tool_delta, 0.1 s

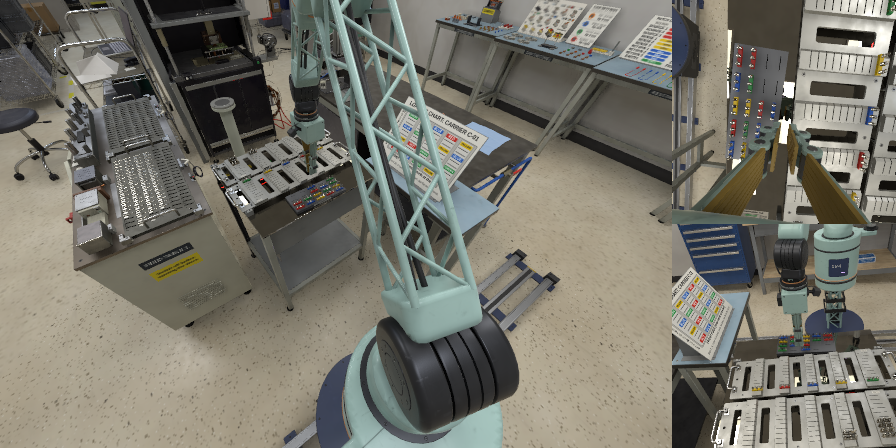R -108 696 890, 0 100 2, -57 -2 82, 13. Camera 795, 0 77 64, 100 0 0

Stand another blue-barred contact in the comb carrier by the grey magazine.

R519478517502501501500
